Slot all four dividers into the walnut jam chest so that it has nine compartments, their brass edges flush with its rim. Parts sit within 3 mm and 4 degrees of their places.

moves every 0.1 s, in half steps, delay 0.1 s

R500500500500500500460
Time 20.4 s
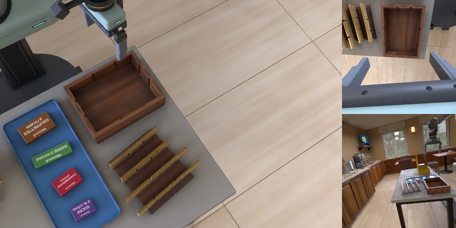C569 R474706374499600491436507576110e398618417

R500502496500504500460
R503506490498512502460
R503512484498520504460
R506518478498528506472
R506522472497536508500
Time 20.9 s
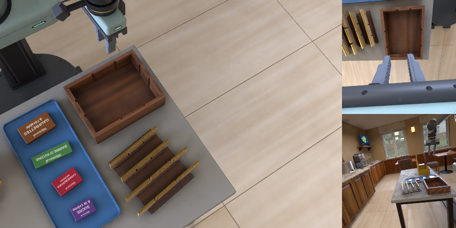C569 R475708372496599490445506583027e400619416

R506522472497538508500
R506520472497536508500
R506522472497536508500
R506524472497538508500
R504522472499538508500
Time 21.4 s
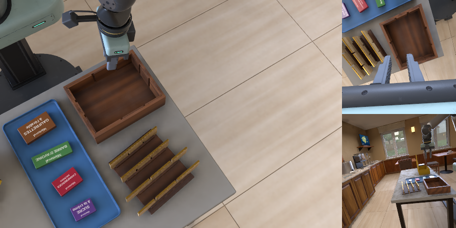C569 R476714364485598491477505597027e411623411

R504520474499538508500
R506522474499538508500
R508522475501536508500
R506522474501536508500
R506522474501538508500
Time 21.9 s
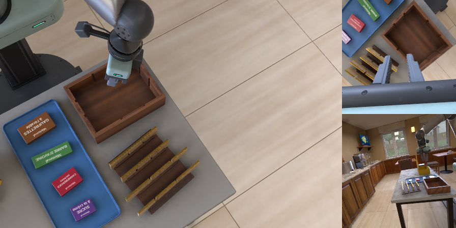C569 R478720357475597499513505599027e421629404

R508522477503538508500
R508522475503536508500
R508522475503536506500
R508520477503538506500
R508522477505538506500
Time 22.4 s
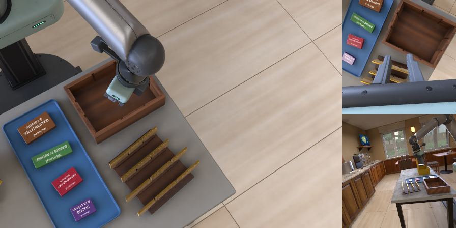C569 R480726350470595512547504588027e431637397

R510522477505536506500
R510522475506538504500
R510522477506538504500
R508520477506538504500
R510522477508536505500
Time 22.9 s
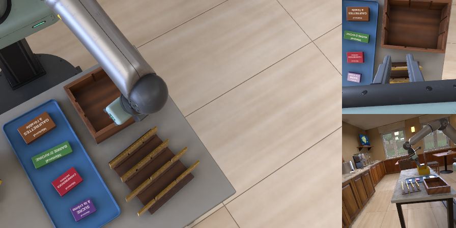C569 R482732343472592528575503566027e438647387

R512522477508536503500
R512522475508538503500
R512520475508538503500
R512522475508538503500
R512522475508538501500
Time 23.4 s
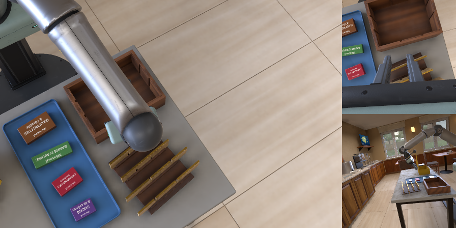C569 R486738336481588543593502535027e440657377

R512520475508538501500
R514520475508538501500
R514522475508538499500
R514522475508536499500
R514520473508536499500
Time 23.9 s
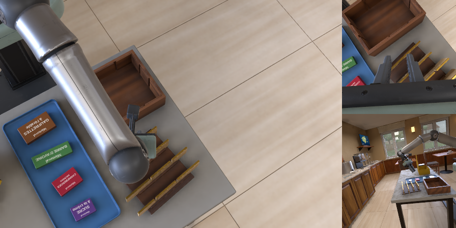C569 R489744329499584554600502500027e439666368

R516520473508538499500
R514520473506538497500
R514522473506538497500e493514485
R514520471506538497500
R516520471506538497500
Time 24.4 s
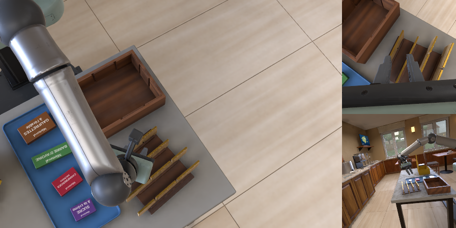C569 R493750322520580556593501464027e437672362

R514520471506538495500
R514522471506538495500
R514520471506536495500
R514518471506534495500
R510514475504528494500
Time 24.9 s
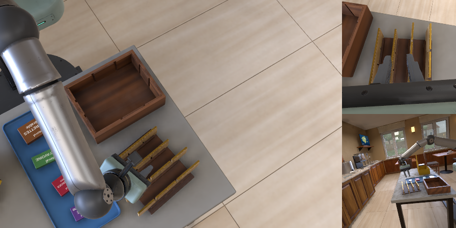C569 R497755314543575550575501434027e433674358

R507512483502522496500
R505506490500512498500
hold
R500500500500502500500
hold
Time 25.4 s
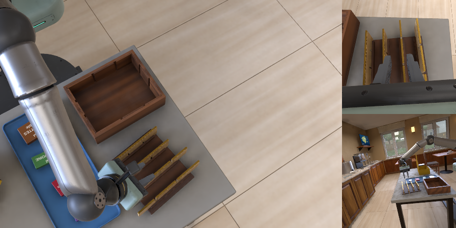C569 R499757310551573545566500425027e432674356

hold
R502510500
R506526500
R514546501
R518562501500498500500
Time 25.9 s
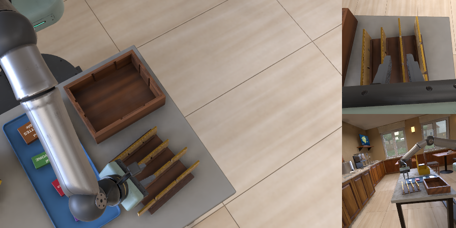C569 R500761310551573544565500424027e432676356

R523564510
R528556520
R528542524
R522532520
R513518513
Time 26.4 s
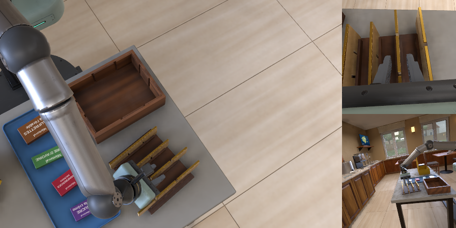C569 R507776314551573545566500425027e436686355

R505508506
hold
hold
R500500498500500500473
hold
hold
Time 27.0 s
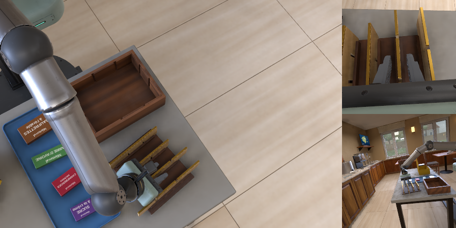C569 R508777316551573545566500425015e438687355

hold
hold
R500488500
R500470500
R500446500
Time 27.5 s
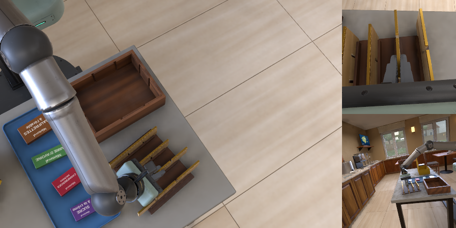C569 R508776315551573545566500425004e437687355

R500424500
R491420517500502500500e494430528
R476432542e491412541
R466456565500504500500
R457482579500506500500
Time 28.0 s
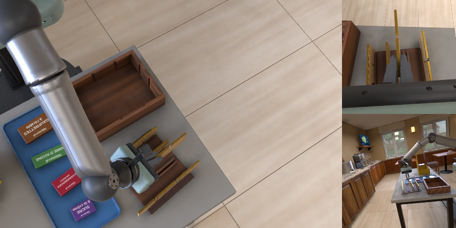C569 R505757322552573544565499424004e435670361

R455496587502506500500
R453500588502504502500
R453500588500504502500
R452500590500506500500
R452500590500506500500
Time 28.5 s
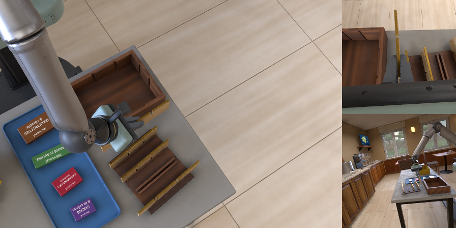C569 R492756346555573540560499420004e428649374

R453500588500506500500e476454542
R455506583500506502500
R460514575502504502500
R472524550502502500500
R486532521
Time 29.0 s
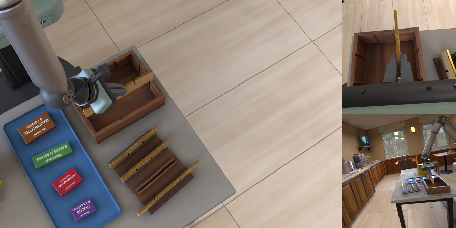C569 R480759368557573538555500417004e422637384

R496526506
R500510500
hold
hold
R500504500
R500506500
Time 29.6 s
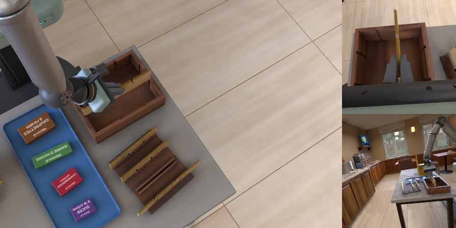C569 R480763370557573538555500417004e423639382

R500510500
R500512500
R500518500
R500524500
R500532500
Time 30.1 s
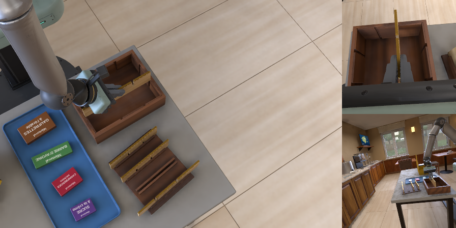C569 R479766370557573538555500417004e424641380

R500538500
R500538500
R500534500
R500524500
R500516500
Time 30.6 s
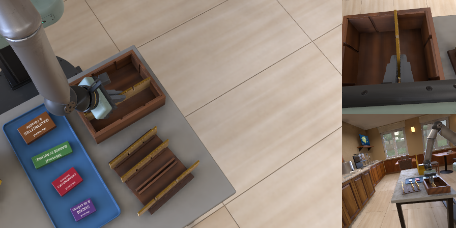C569 R480776370557573538555500417004e428648374

R500508500
hold
hold
R500502500500500502523
hold
hold
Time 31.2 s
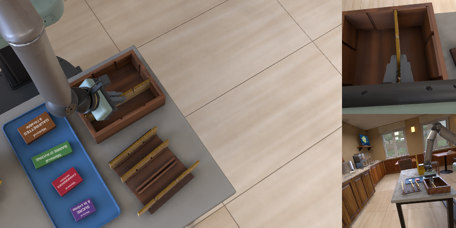C569 R479778370557573538555500417016e429650373

hold
R500490500
R500470500
R503452492
R510438477498500500500
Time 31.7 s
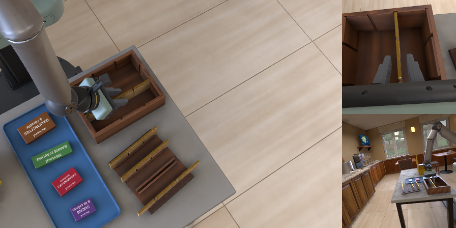C569 R480775370556574538555500417027e428647375

R522446452498498502500
R534474427498494504500
R544496409498494506500e530534482
R546500405496494506500e534544479
R544500407496494504500e530548474
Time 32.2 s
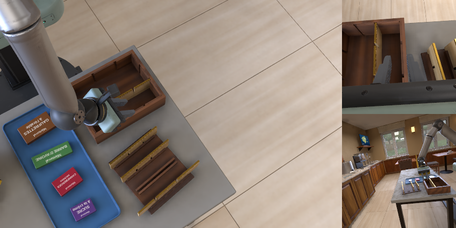C569 R486765354553576538558500418027e428646377

R542500405496496504500
R544500405496496504500
R544500405496496504500
R544502403496496504500
R546500403496496504500
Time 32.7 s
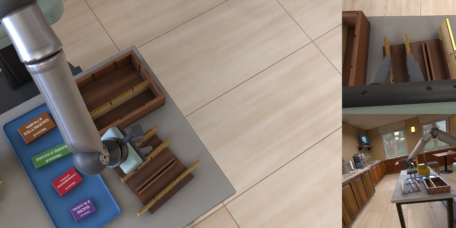C569 R498765328548579538562500422027e436662368

R544500409496496504500
R541502417496496504500
R534506431496496502500
R522516456
R512518475
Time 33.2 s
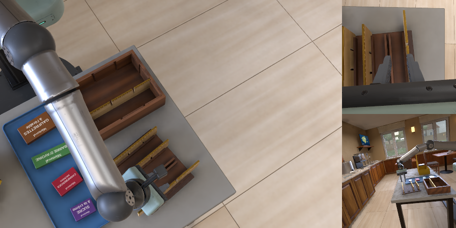C569 R509765304542583537566501425027e439689356

R507510491
hold
hold
hold
R506512504
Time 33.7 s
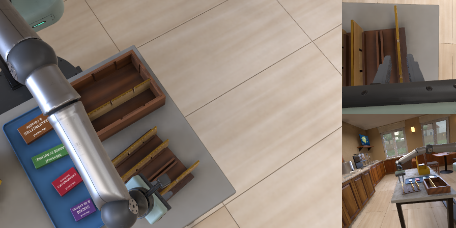C569 R510768301543583537566500425027e438696353

R511522509
R519534514
R521538518
R517536517500498502500
R513524511
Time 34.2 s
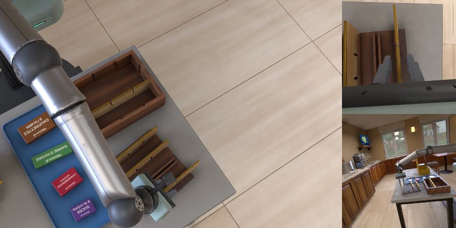C569 R514775304543583537566500424027e440700354

R506512504
hold
hold
hold
R500500500500500500473
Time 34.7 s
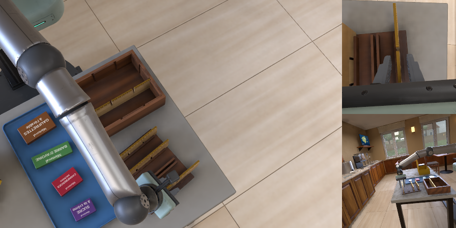C569 R515778306542583537566500425027e441703355

hold
hold
hold
R500496500
R500480500
R500458500
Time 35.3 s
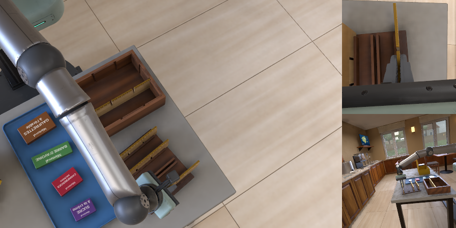C569 R515777306542583537566500425004e441702355

R500430500
R498412502500498500500
R491424515500486500500
R484450527500474500500
R481478535500466500500
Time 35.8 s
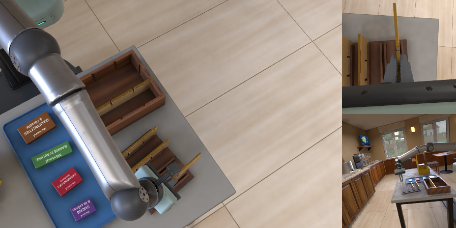C569 R515760307540583538569500428004e440691356

R479492536500462500500
R479500536502462500500
R477500536502462500500e511502511
R475500536500462500500
R477500536500462500500
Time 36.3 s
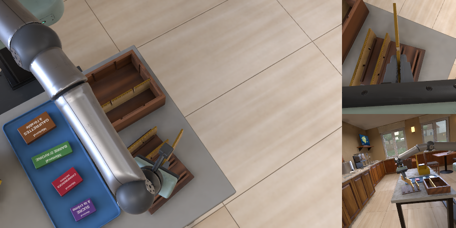C569 R509757316525583550590500456004e442689359

R477500534500462502500
R477500534500462502500
R475498534500464500500
R475500534500464500500
R477500534500462500500
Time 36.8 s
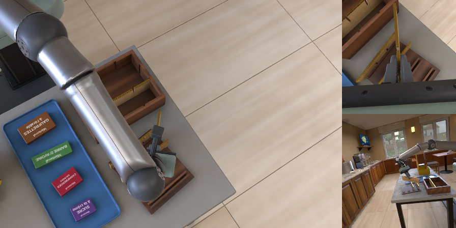C569 R502757326506583555600500490004e445685363

R477500532500462500500
R475500532500462502500
R475498532500462502500
R477500532500464500500
R477500530500464500500
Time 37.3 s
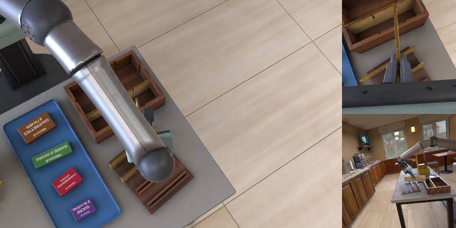C569 R496757336485583554596500526004e448679369

R477498530500462500500
R477500530500462502500
R477500530500462502500
R477500530500462500500
R477498530500464500500e509472539
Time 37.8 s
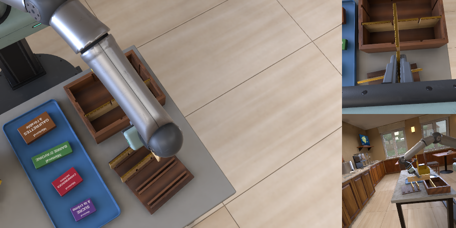C569 R490757344467583545581500559004e451672377

R479498530500464500500
R480500528500462500500
R478498528500462500500
R478500528500464502500
R480500528500464502500
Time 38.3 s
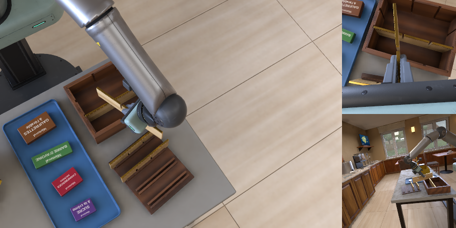C569 R484757352454583531555499583004e452664387

R482500529500462500500
R482498529500462500500
R480498528500462500500
R480500526500464500500
R482500529500464500500
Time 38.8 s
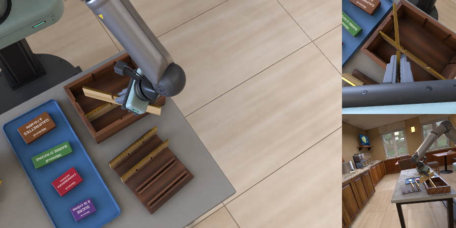C569 R478757360446583513522500598004e450656397

R482500529500462500500
R482498529500462500500
R484498527500464500500
R484500527500464500500
R484500529500462500500
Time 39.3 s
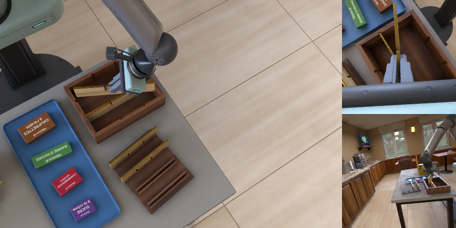C569 R473757368445583493487500599004e447648406

R484498529500462500500
R484500529500464500500
R484506527500466500500
R488514523500470500500
R493526515500480500500e508504521
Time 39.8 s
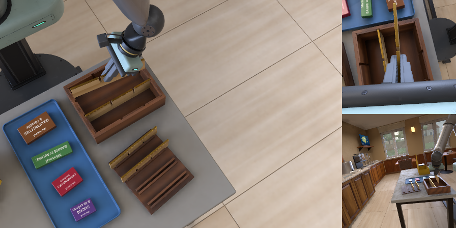C569 R469757376451583474453500588004e442641414

R498534506
R500524502500498500500
hold
hold
hold
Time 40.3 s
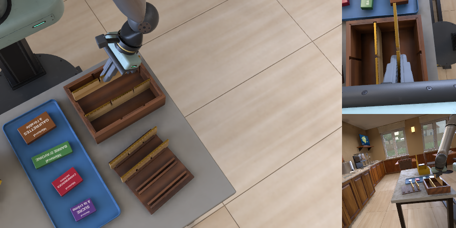C569 R468763378454583470445500583004e444642416

R500502500
R500504500
R500508498
R500512498
R500520500
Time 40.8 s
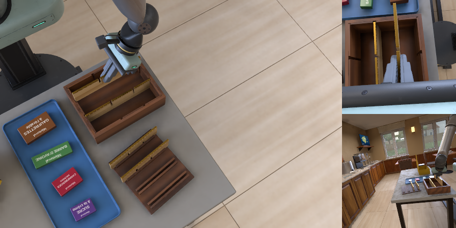C569 R468764378454583470445500583004e445643416

R500526500
R500532500498500500500
R500538500
R500538500
R500534500
